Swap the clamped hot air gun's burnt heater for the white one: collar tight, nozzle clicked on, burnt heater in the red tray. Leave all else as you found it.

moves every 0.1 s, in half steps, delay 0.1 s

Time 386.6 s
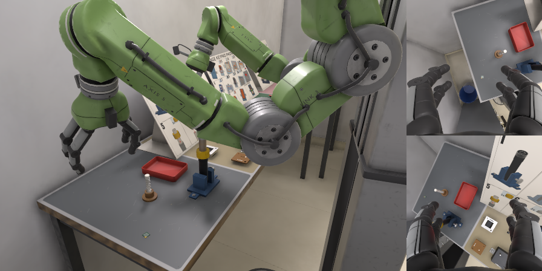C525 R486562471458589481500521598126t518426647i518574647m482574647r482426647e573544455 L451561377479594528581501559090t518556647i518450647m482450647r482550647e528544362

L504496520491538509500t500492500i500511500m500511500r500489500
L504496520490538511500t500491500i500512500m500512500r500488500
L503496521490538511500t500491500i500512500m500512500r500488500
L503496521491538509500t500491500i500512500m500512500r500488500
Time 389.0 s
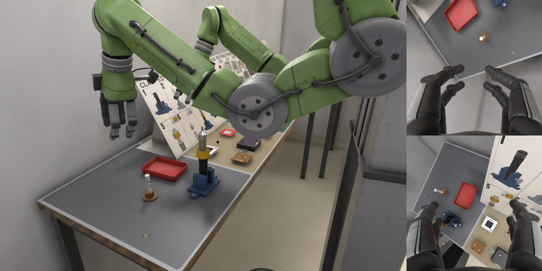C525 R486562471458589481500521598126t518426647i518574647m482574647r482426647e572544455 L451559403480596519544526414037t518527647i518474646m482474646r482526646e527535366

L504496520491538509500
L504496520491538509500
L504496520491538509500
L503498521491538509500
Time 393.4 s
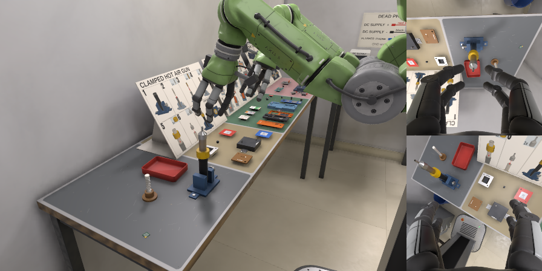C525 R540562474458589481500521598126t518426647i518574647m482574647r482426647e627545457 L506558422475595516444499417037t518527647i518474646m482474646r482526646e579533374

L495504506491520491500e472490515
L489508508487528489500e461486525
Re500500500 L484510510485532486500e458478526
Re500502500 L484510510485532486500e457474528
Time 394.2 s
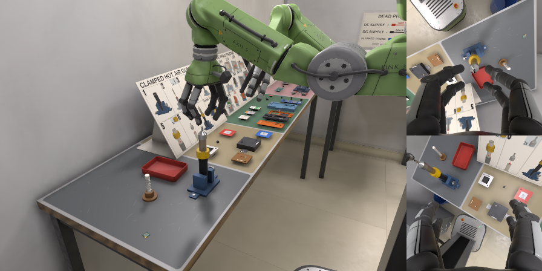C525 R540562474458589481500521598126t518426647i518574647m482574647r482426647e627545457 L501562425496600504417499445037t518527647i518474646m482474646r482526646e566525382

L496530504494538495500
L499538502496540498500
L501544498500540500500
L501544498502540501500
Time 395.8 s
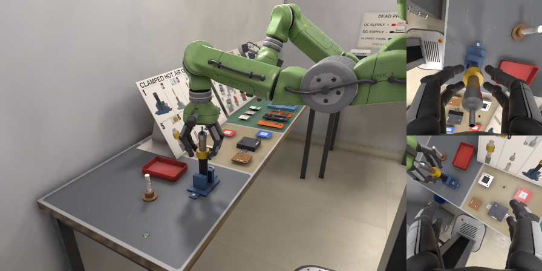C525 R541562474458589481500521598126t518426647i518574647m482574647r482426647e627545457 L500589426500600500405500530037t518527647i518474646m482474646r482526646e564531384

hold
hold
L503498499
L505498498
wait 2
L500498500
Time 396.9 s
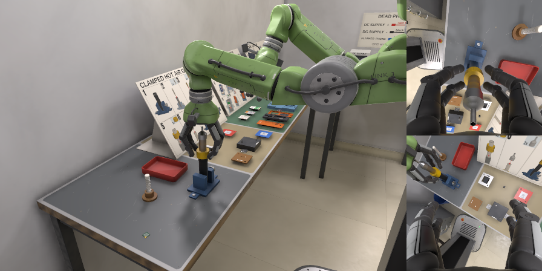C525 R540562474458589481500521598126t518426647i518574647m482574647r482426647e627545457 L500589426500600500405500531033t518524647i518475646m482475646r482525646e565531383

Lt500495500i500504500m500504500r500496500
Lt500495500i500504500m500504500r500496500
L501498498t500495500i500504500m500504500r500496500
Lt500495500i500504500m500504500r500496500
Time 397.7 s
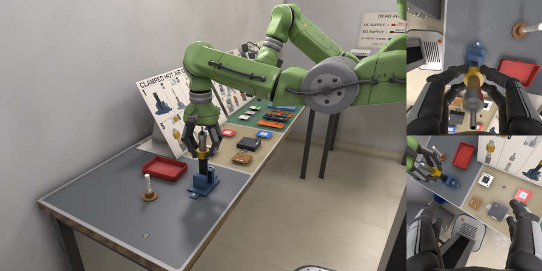C525 R541562474458589481500521598126t518426647i518574647m482574647r482426647e627545457 L500589426500600500405500532020t518517647i518482647m482481647r482517647e565532383

L503500499500468500500t500486495i500520493m500520493r500484493
L503500499500440500500t500483493i500525490m500525490r500479490
L503498499500410500500i500522490m500521491
L501500498500392500500t500485493i500523489m500522490r500478489
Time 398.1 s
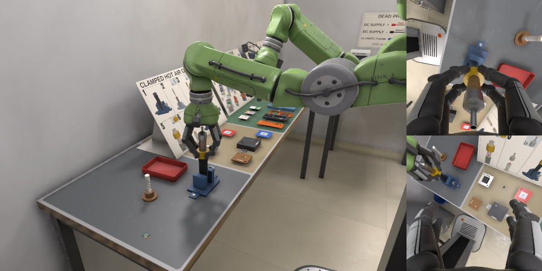C525 R541562474458589481500521598126t518426647i518574647m482574647r482426647e627545457 L500589426500600500401500511012t519513645i518486646m482486645r482513645e565533383

L501500498500386500500t499482492i500525487m500524488r500475487
L501500498500386500500t499481490i500528485m500526486r500472485
L501500498500386500500
L501500498500386500500
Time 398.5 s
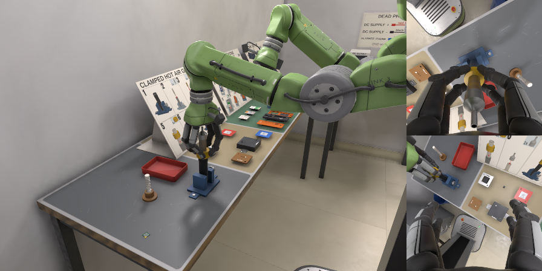C525 R541562474458589481500521598126t518426647i518574647m482574647r482426647e627545457 L500589426500600500429500430011t519512645i518486646m482487645r482513645e564537384

L501500498500386500500t499482491
L501500498500388500500e496510503
L500500500500386500500
L500500500500386500500
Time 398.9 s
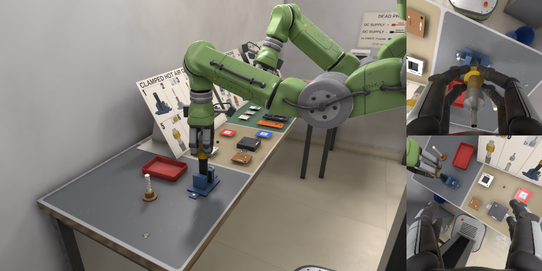C525 R541562474458589481500521598126t518426647i518574647m482574647r482426647e627545457 L500589426500600500492500400011t519512645i518486646m482487645r482513645e564539384

L500500500500386500500
L500500500500388500500
L500500500500388500500
L500500500500386500500
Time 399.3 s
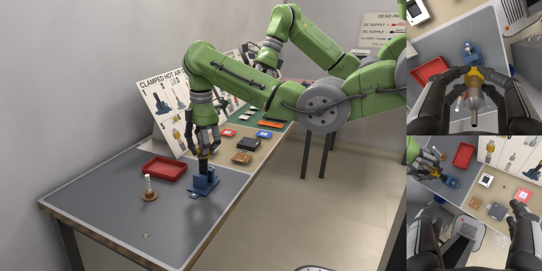C525 R541562474458589481500521598126t518426647i518574647m482574647r482426647e627545457 L500589426500600500574500433010t519512645i518486645m482487645r482514645e563543385

L500500500502386501500
L500500500502412501500
L500500500500454500500
hold
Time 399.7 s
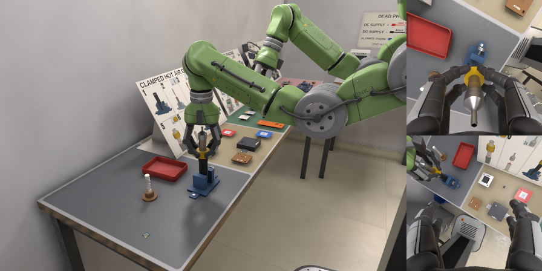C525 R541562474458589481500521598126t518426647i518574647m482574647r482426647e627545457 L500589426500600500600500492010t519512645i518486646m482487645r482514645e563545385

hold
L500500500502498501500t499486493i501522489m501520490r501478489
L500500500502496501500t500495498i500508497m500507497r500492497
Lt500501500i500499500m500499500r500501500
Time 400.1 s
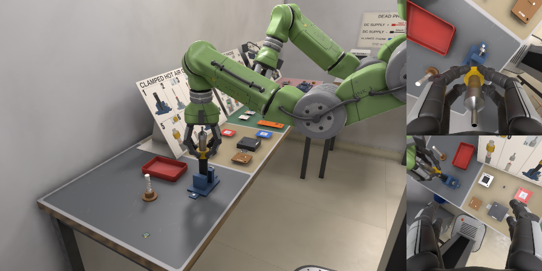C525 R541562474458589481500521598126t518426647i518574647m482574647r482426647e627545458 L500589426500600500600500500011t520512645i518486646m482487645r482514645e563546385

L500500500500504500500t500501500r500501500
L501500498500524500500t500502500i500498500m500498500r500501500
L503500499500548500500t500502500i500498500m500497500r500501500
L503500499500576500500t499506500i500494500m500493500r500505500
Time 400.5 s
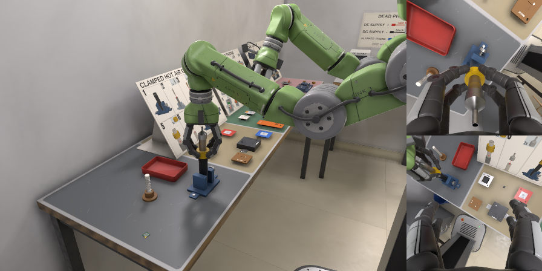C525 R540562474458589481500521598126t518426647i518574647m482574647r482426647e627545457 L500589426500600500600500494015t520514645i518484646m482486645r482517646e562546385

L503500499500596500500t499509500i500492500m500490501r500507500
L503500499500606500500t498509501i500493501m500490502r500507501
L501498498500608500500t499505501i500497501m500495501r500503501
L501498498500610500500t500501501m500499501
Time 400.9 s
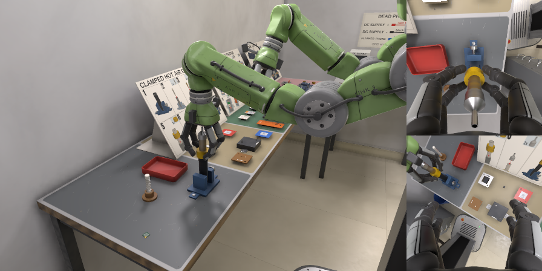C525 R540562474458589481500521598126t518426647i518574647m482574647r482426647e627545457 L500589426500600500577500436030t519523646i518477646m482477646r482523646e563544384

L500498500500610500500i500501500m500501500
L503500499500608500500t500499500
L503498499502608501500
L501498498500610500500
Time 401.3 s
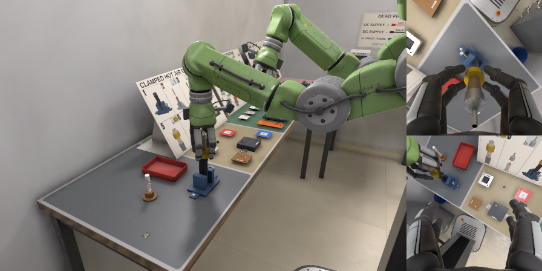C525 R541562474458589481500521598126t518426647i518574647m482574647r482426647e627545457 L500589426500600500510500400032t519524647i518476647m482476647r482524647e563541384

L501498498500610500500
L502498501500608500500
L501500498500608500500
L503500499500608500500
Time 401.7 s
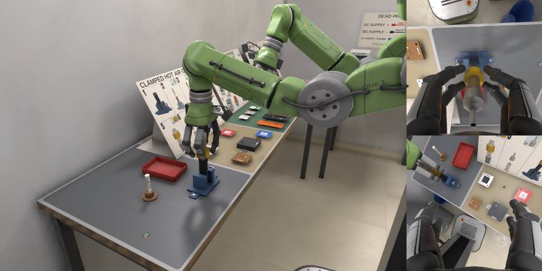C525 R541562474458589481500521598126t518426647i518574647m482574647r482426647e627545457 L500589426500600500437500423032t518524646i518476647m482476647r482523647e564539384

L501498498500608500500
L503498499502608501500
L503498499502610501500
L503500499499610502500
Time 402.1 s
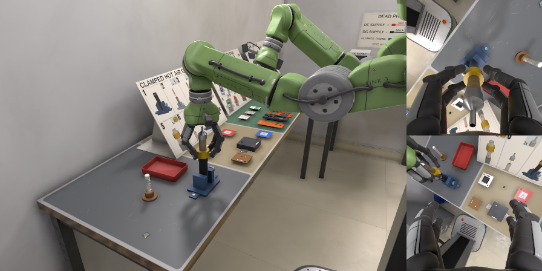C525 R540562474458589481500521598126t518426647i518574647m482574647r482426647e627545457 L500589426500600500400500499032t518524646i518476647m482476647r482523647e564535383

L500498500499608502500
L501498498500608500500
L501498498500608500500
L503500499500610500500
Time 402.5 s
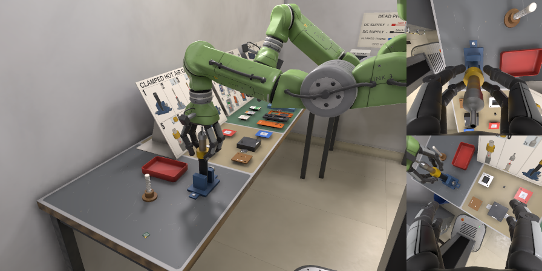C525 R541562474458589481500521598126t518426647i518574647m482574647r482426647e627545457 L500589426500600500422500563032t518524646i518476647m482476647r482523647e564533384

L503500499500610500500
L503498499500608500500
L501498498502608501500
L501498498502608501500
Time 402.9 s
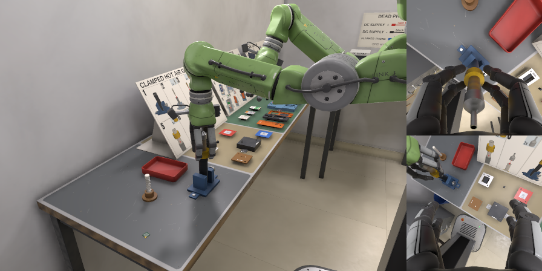C525 R541562474458589481500521598126t518426647i518574647m482574647r482426647e627545457 L500589426500600500490500599032t518524646i518476647m482476647r482523647e565530383

L501498498500608500500
L503498499500608500500
L503498499500602500500
L503500499500566500500
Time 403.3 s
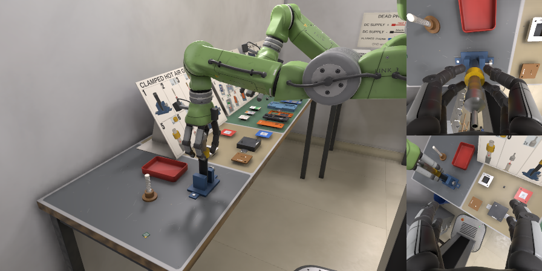C525 R541562474458589481500521598126t518426647i518574647m482574647r482426647e627545457 L500589426500600500563500578032t518524646i518476647m482476647r482523647e565527383

L501498498500526500500
L501498498
hold
Lt500498500i500503500m500503500r500497500
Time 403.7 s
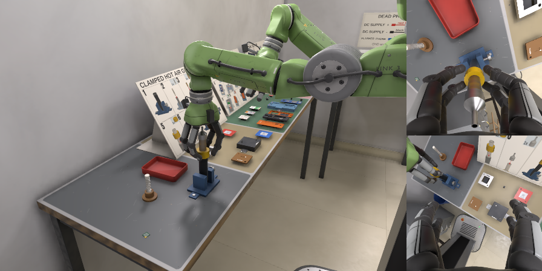C525 R541562474458589481500521598126t518426647i518574647m482574647r482426647e627545457 L500589426500600500583500556032t518524646i518476647m482476647r482523647e565526383

L501498498500502500500t500495500i500505500m500505500r500494500
L503500499500504500500i500505500m500505500
L503500499499504502500t500495500i500505500m500505500r500494500
Lt500495500i500505500m500505500r500494500
Li500505500m500505500r500494500
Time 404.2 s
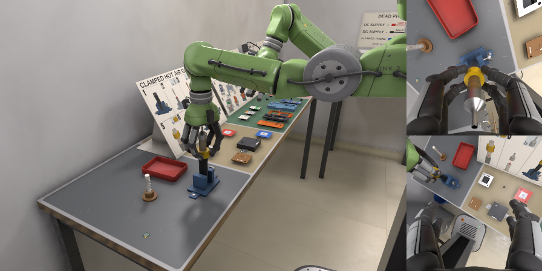C525 R540562474458589481500521598126t518426647i518574647m482574647r482426647e627545457 L500589426500600500584500555021t518519646i518481647m482481647r482518647e565526383

L501498498502496501500t500501500i500501500m500505500r500499499
L501498498502478501500t500497499i500505498m500504498r500495498
L501500498500454500500t500493497i500509496m500509496r500489495
L500500500500426500500t500492497
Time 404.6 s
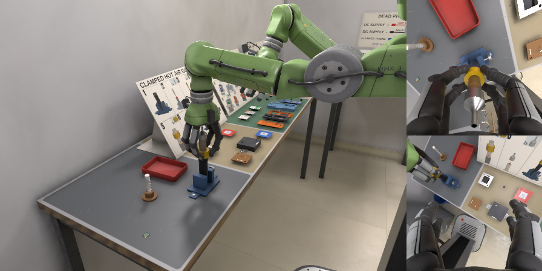C525 R541562474458589481500521598126t518426647i518574647m482574647r482426647e627545457 L500589426499600500580500559018t518518647i518484647m482484647r482516647e565526383

L500498500500404500500i500508497
L500496500500394500500i500508497m500509497r500489496
L500498500500392500500t500492498i500510497m500510497r500488496
L501498498502390501500t500492497i500511496m500512495r500487495
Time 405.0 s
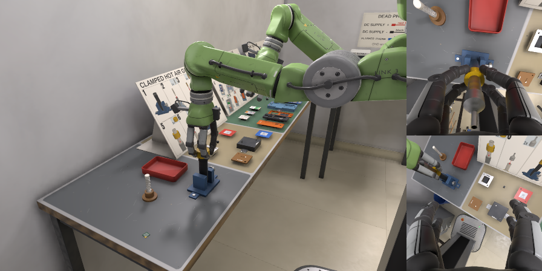C525 R541562474458589481500521598126t518426647i518574647m482574647r482426647e627545457 L500589426500600500530500595015t519516646i518485646m482485646r482515646e565529383

L501498498502390501500t500492497i500512496r500487495
L501498498500392500500m500513495
L501496498500392500500
L501496498500392500500
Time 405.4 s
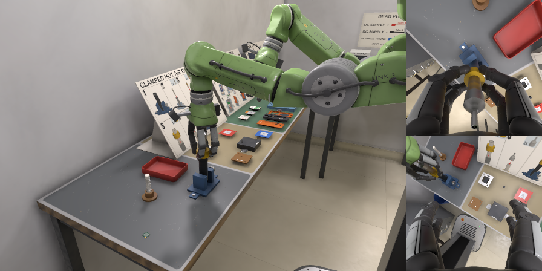C525 R541562474458589481500521598126t518426647i518574647m482574647r482426647e627545457 L500589426500600500446500584015t519515646i518485646m482485646r482514646e565534383

L501498498500392500500
L501498498500392500500e496510503
L501498498500390500500
L501498498500390500500
